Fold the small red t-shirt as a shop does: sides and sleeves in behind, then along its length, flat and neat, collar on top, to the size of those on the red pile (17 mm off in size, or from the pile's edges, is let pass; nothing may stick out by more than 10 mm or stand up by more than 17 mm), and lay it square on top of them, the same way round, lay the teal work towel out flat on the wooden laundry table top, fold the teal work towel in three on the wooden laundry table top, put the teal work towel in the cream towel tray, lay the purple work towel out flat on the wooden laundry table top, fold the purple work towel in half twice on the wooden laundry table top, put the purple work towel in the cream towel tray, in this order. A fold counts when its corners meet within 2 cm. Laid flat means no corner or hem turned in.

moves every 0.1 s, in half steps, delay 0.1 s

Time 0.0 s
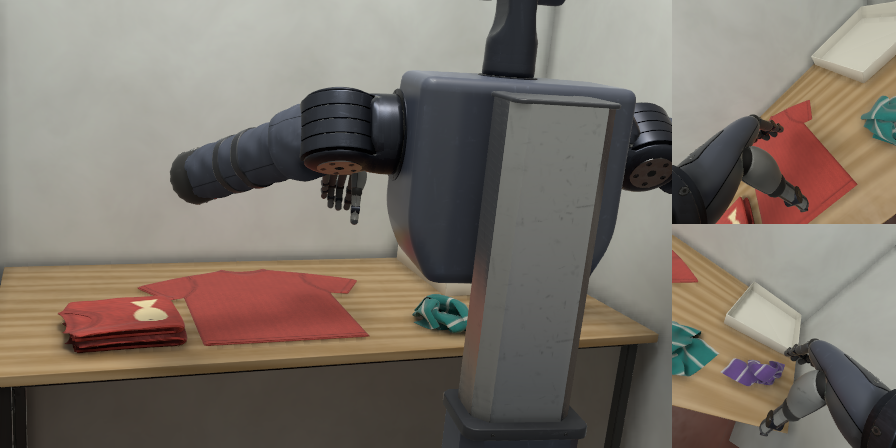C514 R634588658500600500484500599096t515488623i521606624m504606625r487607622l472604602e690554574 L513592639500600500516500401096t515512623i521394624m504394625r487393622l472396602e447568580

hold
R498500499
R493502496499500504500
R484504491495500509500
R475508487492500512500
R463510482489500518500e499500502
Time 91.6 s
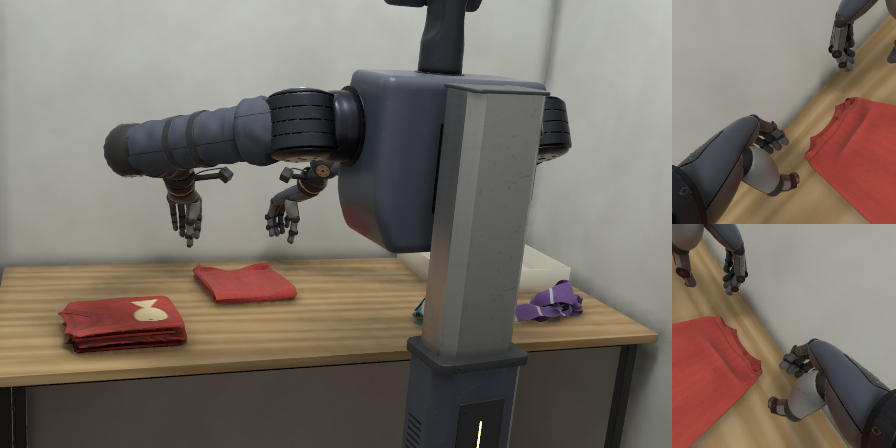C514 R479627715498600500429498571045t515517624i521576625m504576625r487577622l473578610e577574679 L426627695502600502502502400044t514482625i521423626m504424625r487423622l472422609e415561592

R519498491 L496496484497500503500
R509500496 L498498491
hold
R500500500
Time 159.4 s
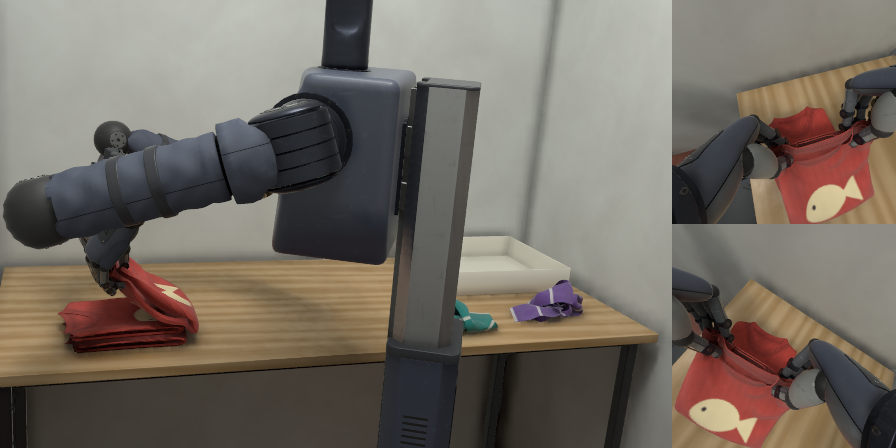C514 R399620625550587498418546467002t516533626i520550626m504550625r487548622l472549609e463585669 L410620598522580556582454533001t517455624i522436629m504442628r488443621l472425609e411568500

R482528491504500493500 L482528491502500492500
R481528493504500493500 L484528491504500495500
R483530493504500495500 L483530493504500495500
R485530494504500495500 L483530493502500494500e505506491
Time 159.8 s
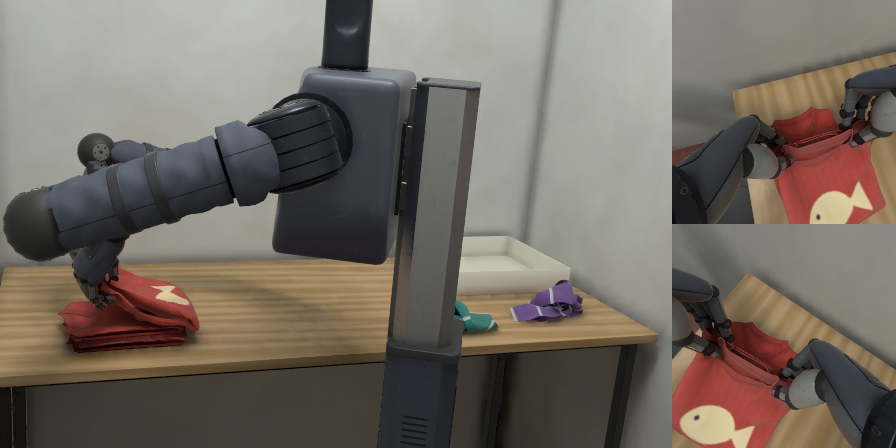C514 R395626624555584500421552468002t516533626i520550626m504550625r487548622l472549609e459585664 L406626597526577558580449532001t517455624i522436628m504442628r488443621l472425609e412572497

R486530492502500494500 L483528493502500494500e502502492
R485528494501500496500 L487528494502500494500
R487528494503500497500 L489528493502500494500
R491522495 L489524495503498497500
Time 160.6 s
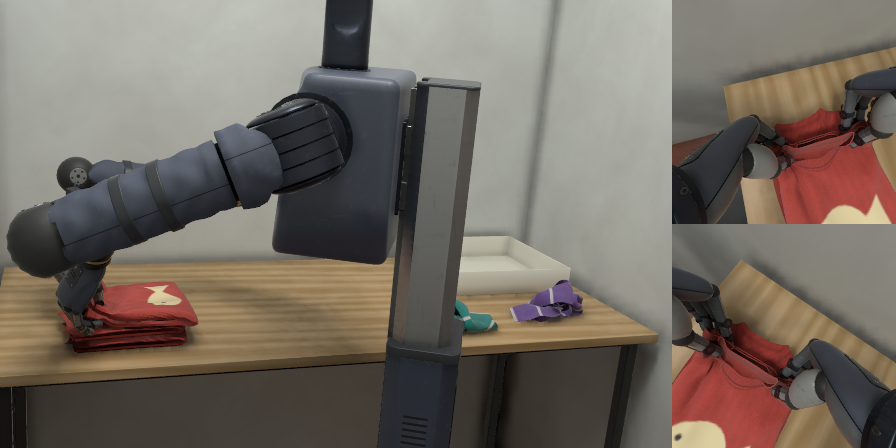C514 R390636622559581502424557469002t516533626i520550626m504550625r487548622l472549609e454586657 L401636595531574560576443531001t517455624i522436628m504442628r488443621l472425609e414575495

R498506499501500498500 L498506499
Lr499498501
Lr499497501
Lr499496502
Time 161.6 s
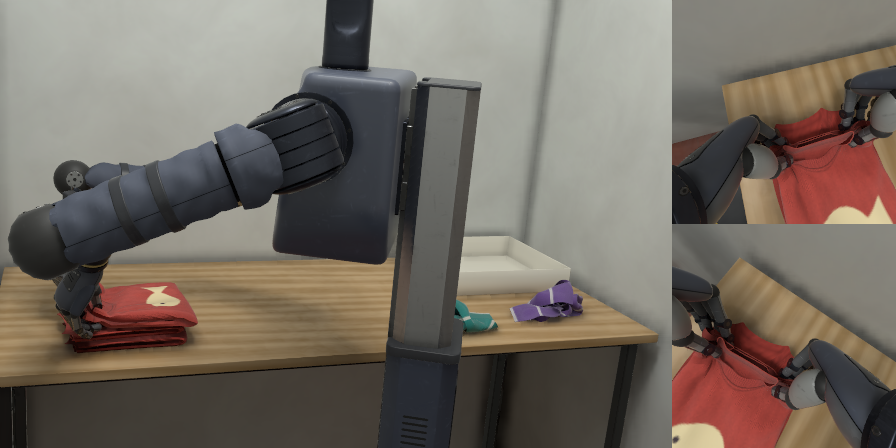C514 R389638621561580502425558469002t516533626i520550626m504550625r487548622l472549609e452586655 L401637595532573560575442531001t517455624i522436629m504442628r487442622l472426609e414575495

R490502497504500495500 L489504495503500497500
R490502497 L489504495501500496500r500497500
R491502495501500496500 L491504495502498494500
R493502496502500494500 L491504495r498496501
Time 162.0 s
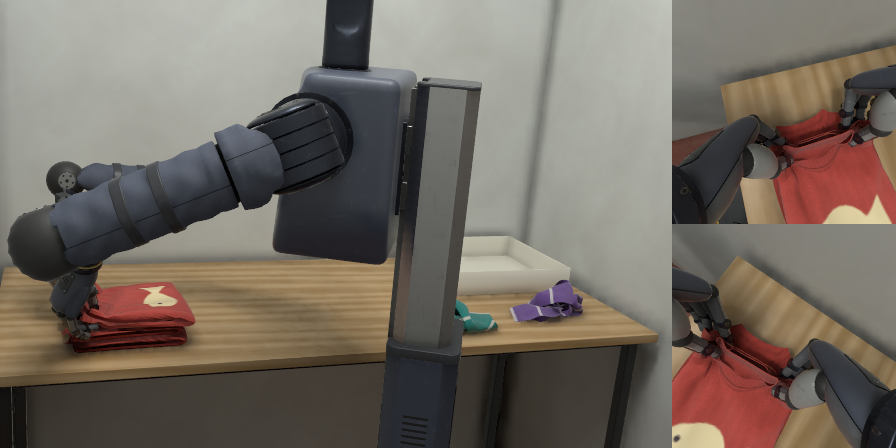C514 R388638621563578503426560470002t516533626i520550626m504550625r487548622l472549609e450585653 L399638594534572561574440530001t517455624i522436629m504442628r488443621l472426609e414575494

R493504496502500494500 L491506495503500497500r498496502
R493504496503500497500 L491506495504500495500r498497502
R492502498503500497500 L493508496502500494500
R494502498501500496500 L493508496501500496500r499496502
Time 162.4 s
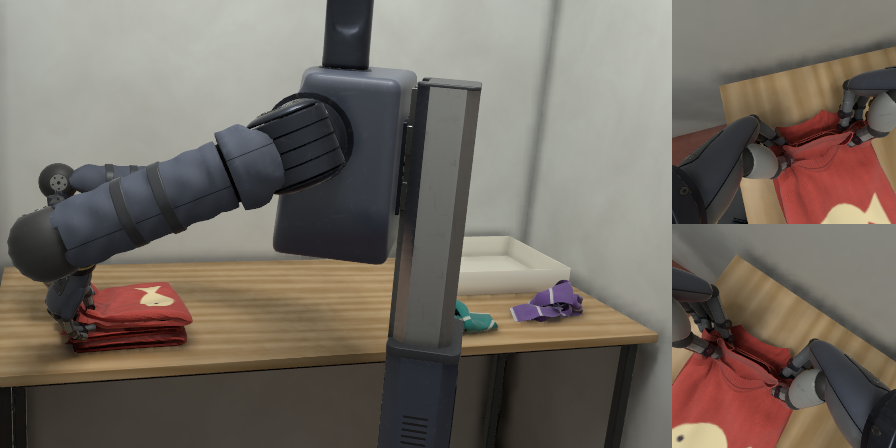C514 R387638620565576504428564471002t516533626i520550626m504550625r487548622l472549609e447583649 L398638594536569563571436529001t517455624i522436628m504442628r487444621l472427609e414576493

R496504499501500496500 L495508496501500496500r500495502l501498500
hold
hold
R498500499
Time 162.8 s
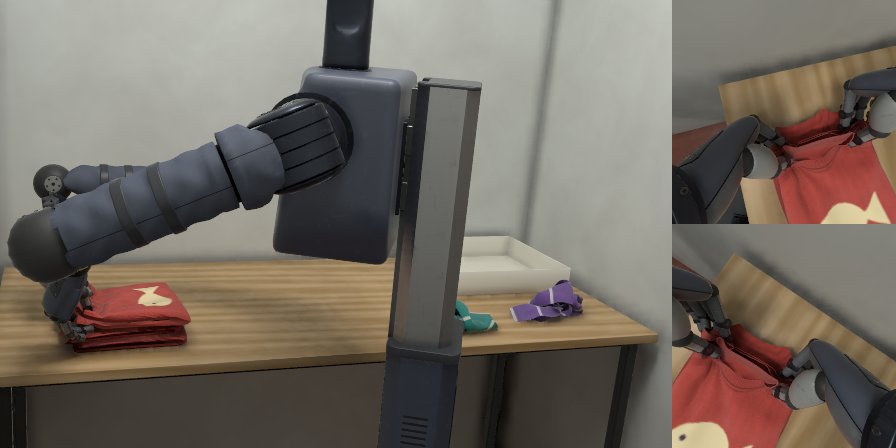C514 R386639620567574505430565472002t516533626i520550626m504550625r487548622l472549609e446583648 L397638593538568563570435529001t517455624i522436628m504442628r488443622l472427609e414576493

Lr500498499
Lr500497500
Lr500497500
Lr500496501
Lr499495502
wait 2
Lr500499501
hold
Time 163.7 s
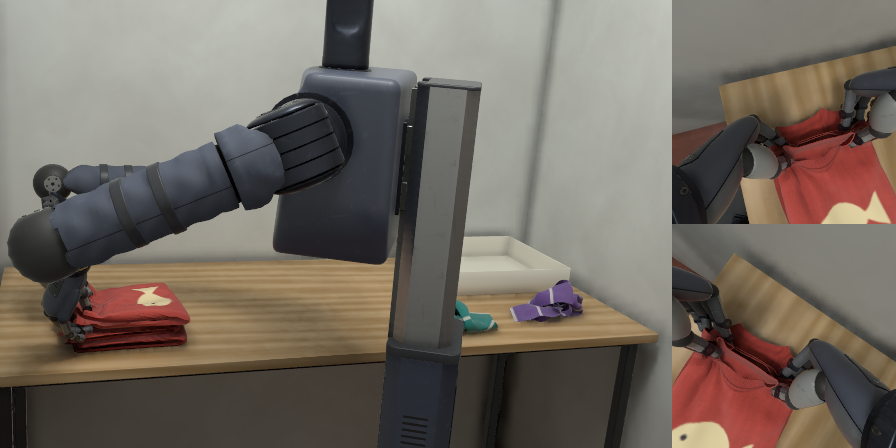C514 R386639620567574505430565472002t516533626i520550626m504550625r487548622l472549609e446583648 L397638593538568563570435529001t517455624i522436628m504442628r488443622l472427609e414576493

Lr499499501
hold
Lr499498500
Lr499497500
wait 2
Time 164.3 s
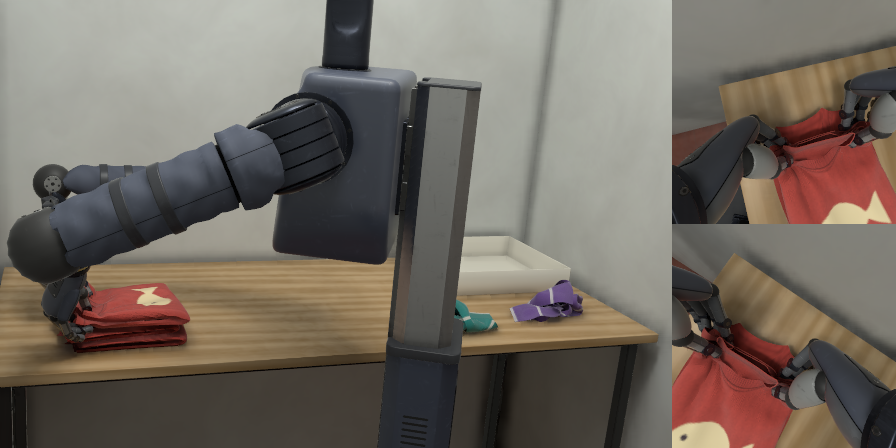C514 R386639620567574505430565472002t516533626i520550626m504550625r487548622l472549609e446583648 L397638593538568563570435529002t517455624i522436628m504442628r487444621l472427609e414576493

Lr501498501
hold
Lr501497502
hold
Lr500496501
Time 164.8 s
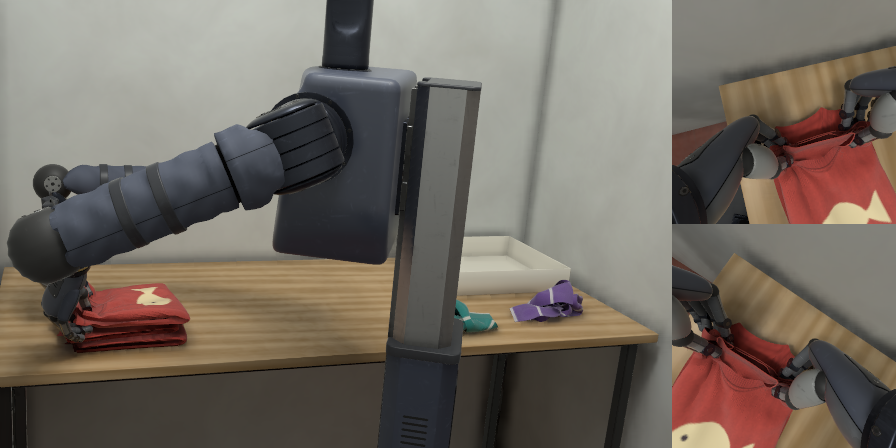C514 R386639620567574505430565472002t516533626i520550626m504550625r487548622l472549609e446583648 L397638593538568563570435529001t517455624i522436628m504442628r488443622l473427609e414576493

Lr499496500
hold
hold
Lr499500501
hold
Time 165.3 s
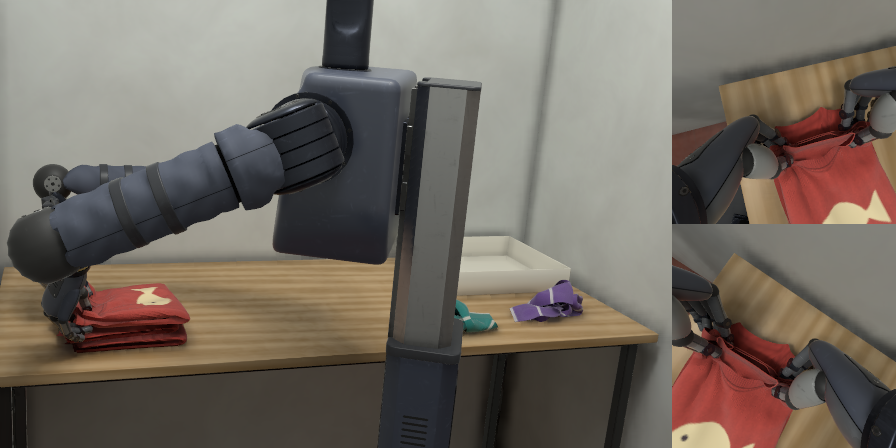C514 R386639620567574505430565472002t516533626i520550626m504550625r487548622l472549609e446583648 L397638593538568563570435529002t517455624i522436628m504442628r488443621l472426609e414576493

Lr499500501
Lr499499501
Lr499498500
Lr499497500
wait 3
L500504500
R500496500 L500500500
R500492500 L500496500
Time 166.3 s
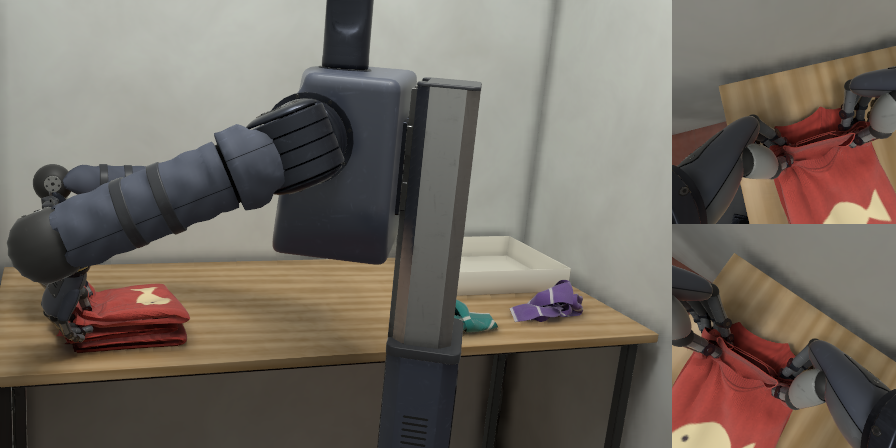C514 R386639620567574505430565472002t516533626i520550626m504550625r487548622l472549609e446583648 L397638593538568563570435529002t517455624i522436628m504442628r487443621l472426609e414576493

R498490499 L500494500
R498492499 L500494500r501500500
L500494500
R501498498 L499496498
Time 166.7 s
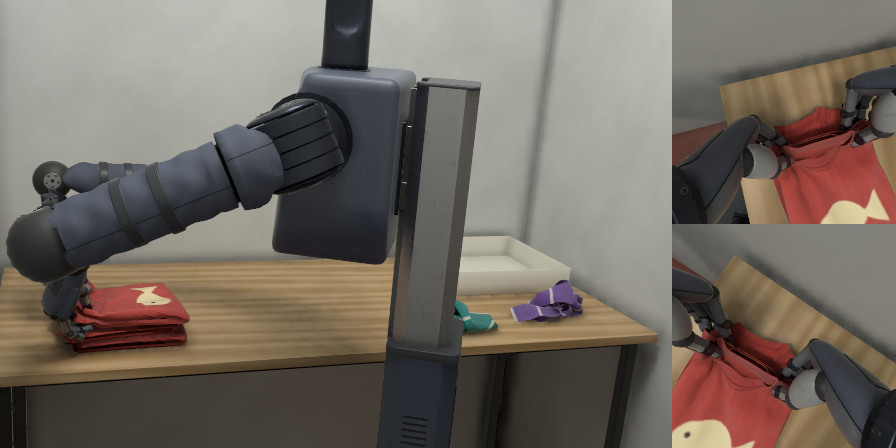C514 R386637620567574505430565472002t516533626i520550626m504550625r487548622l472549609e446582648 L397637593538568563570434529001t517455624i522436628m504442628r487442622l472425609e414575493

R499500496 L497498495
R496500493501498498500 L496500493
R496500491 L496500491
R495500486 L497500487
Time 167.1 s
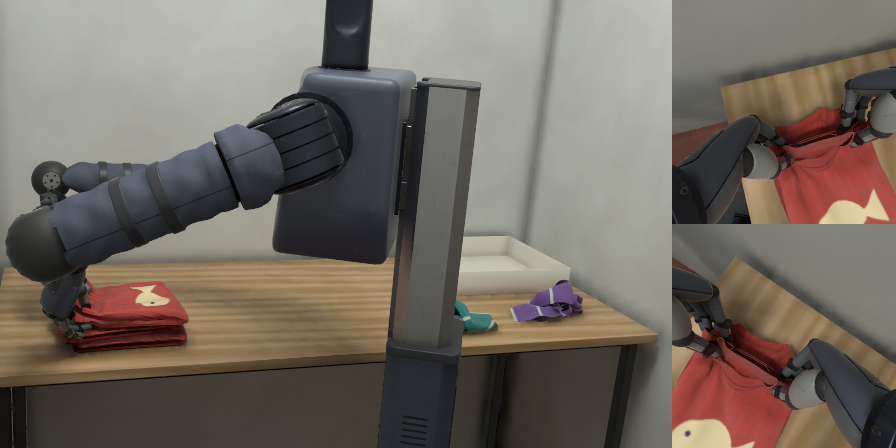C514 R385637619567574505430566471002t516533626i520550626m504550625r487548622l472549609e444582647 L396637592538568563570434529001t517455624i522436628m504442628r488443621l472425609e414575491

R495500486 L497502487
R496500491 L496502491r499500501
R497500495 L497500495r499499501
L499500498
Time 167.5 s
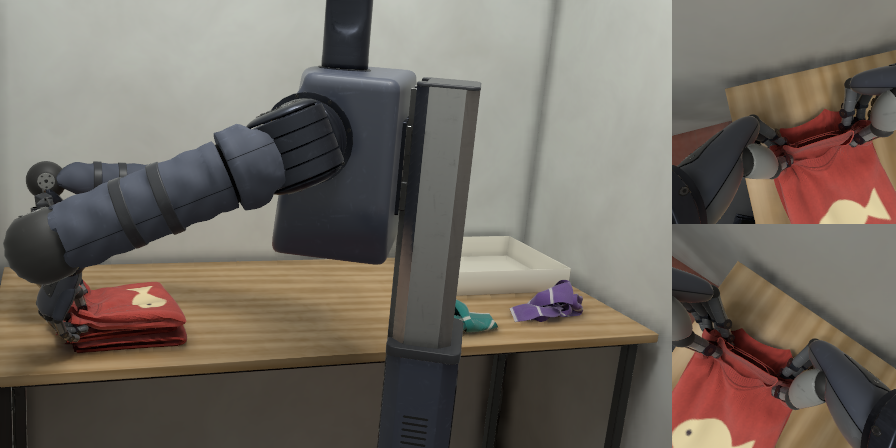C514 R384637617568574506431566471002t516533626i520550626m504550625r487548622l472549609e444582645 L396637590538568563570434529001t517455624i522436628m504442628r487443622l472425609e415575490

R501500498
Lr501500500
hold
hold
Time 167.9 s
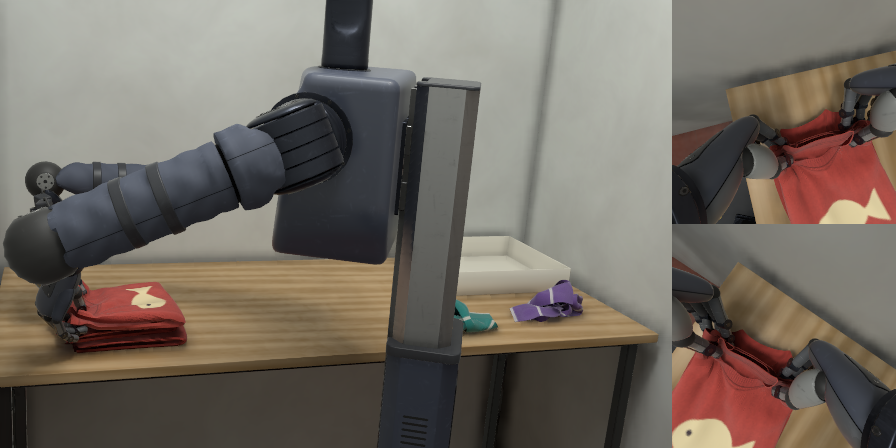C514 R384637616567574506431566471002t516533626i520550626m504550625r487548622l472549609e443582645 L395637590538568563570434529001t517455624i522436628m504442628r488442622l472425609e415575489

R502498501499500502500 L500498500r500500499
R502496501 L502496501
R503492503499500502500 L504492501499498502500e496490501
R507488504497500503500 L506488502498498506500
R509486505496500505500 L509484505498500506500
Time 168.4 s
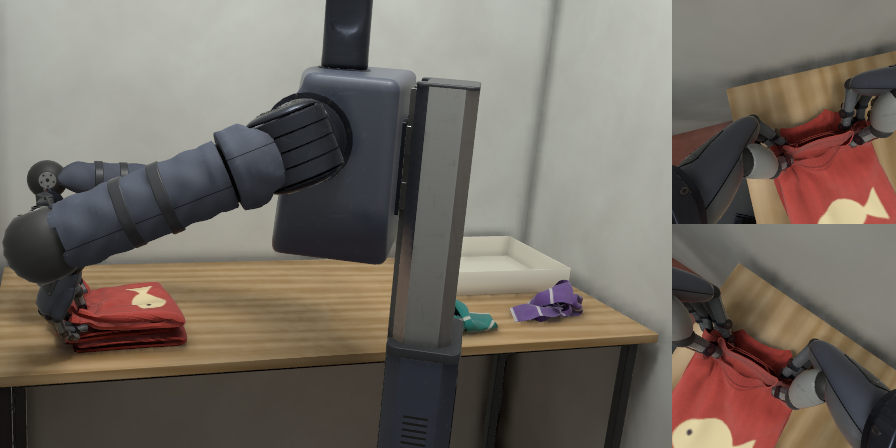C514 R385636617566575505429565471002t516533626i520550626m504550625r487548622l472549609e445582648 L396636590537569563570435530001t517455624i522436628m504442628r488443621l472425609e414573489

R511482505496498505500 L513482506496500505500
R512476508498498508500 L514478508496498507500
R517474507495498509500 L518474509495498509500
R518472509495500509500 L520472510495500511500
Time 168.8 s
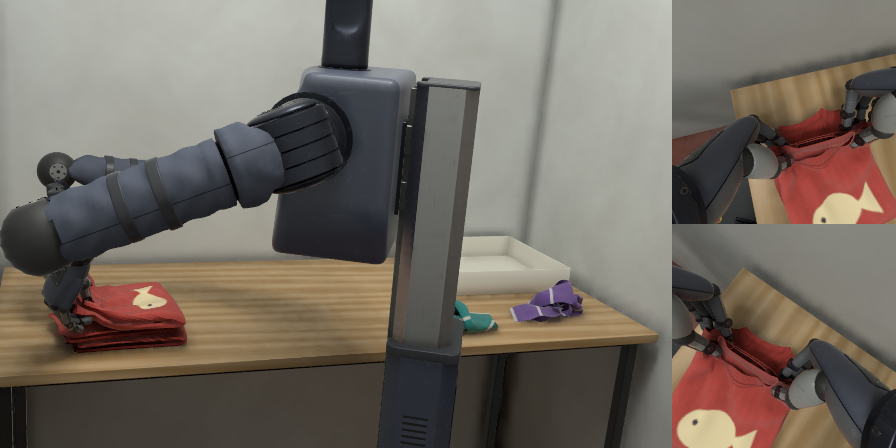C514 R387632618562578504426560468002t516533626i520550626m504550625r487548622l472549609e449584653 L398632591532572562573440532001t517455624i522436628m504442628r488442621l472425609e413572491

R518470509495500509500 L522470510495500511500
R520470510495498509500 L522470510495498509500
R520470510495498509500 L520470510497498510500
R518470509496500507500 L520470512498500508500
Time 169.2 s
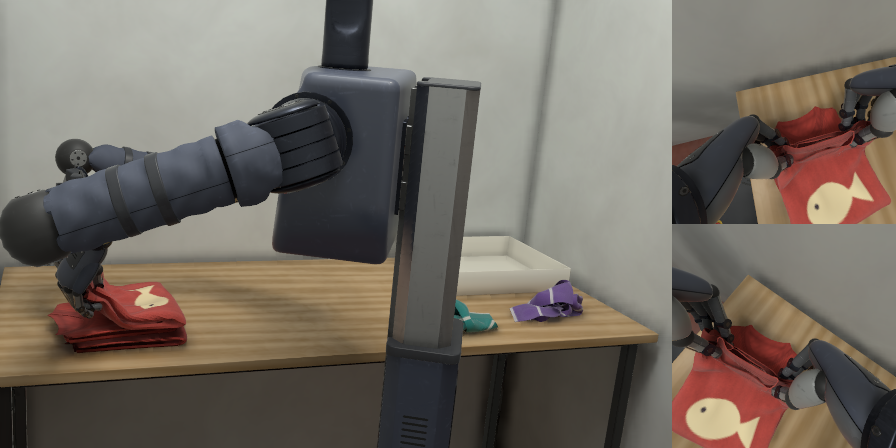C514 R390626619557582502423554466002t516533626i520550626m504550625r487548622l472549609e453584659 L402626593527576559577446534001t517455624i522436628m504442628r488442621l472425609e412570493

R520472510496500507500 L522470512496500507500e490482520
R520470512496498507500e523494531 L522470510496498507500
R520470512496498507500 L522472510496498507500
R520472512496498507500 L522472512496500507500
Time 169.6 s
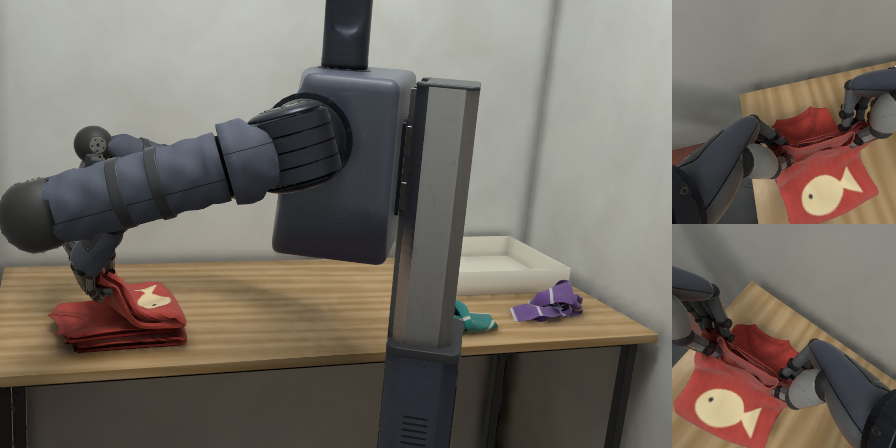C514 R395620621551586500420548464002t516533626i520551626m504550625r487548622l472549609e458584665 L406620595522579558580452536001t517455624i522436628m504442628r488442621l472425609e410567496

R522474510496500507500 L522472512495500509500
R524474511496500507500 L525474513496500507500
R524476513496498507500 L525476513496498507500
R524476513496498505500 L525476513498498508500
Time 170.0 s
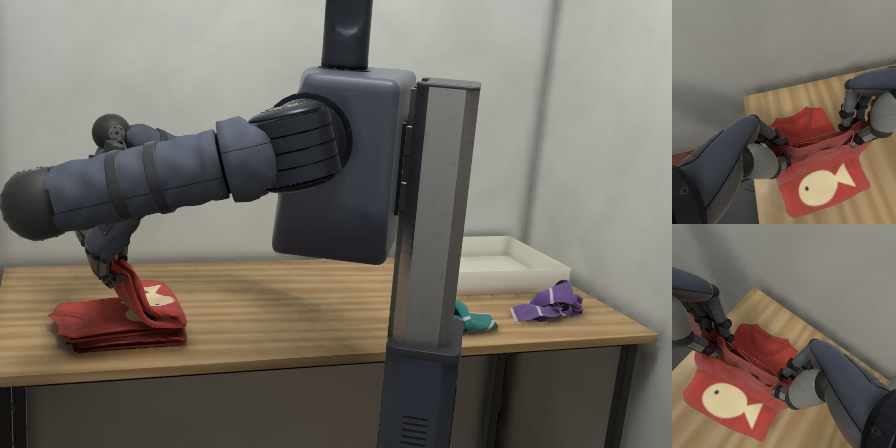C514 R400614624545589498417541462002t516533626i520551626m504550625r487548622l472549609e465583672 L412613598516582555583458538001t517455624i522436628m504442628r488442621l472425609e409564504

R526476511496498505500 L528478512498500508500
R526478511498500506500 L528478512496500505500
R527478514498500506500 L527478514496498505500
R527478514496498507500 L527478514496498507500e498482537
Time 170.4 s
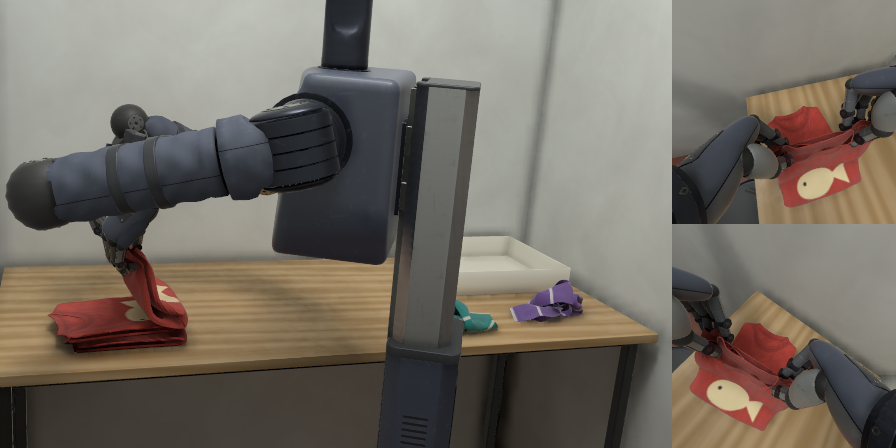C514 R405609627541591496415536461002t516533626i520551626m504550625r487548622l472549609e471582677 L417609600511584553584463539001t517455624i522436628m504442628r488442621l472425609e409562510

R527480514496498507500 L527478514496500507500
R527478514496498505500 L529480514496500507500
R527480514496498505500 L529480514498498508500
R527480514496500507500 L529480516498498508500
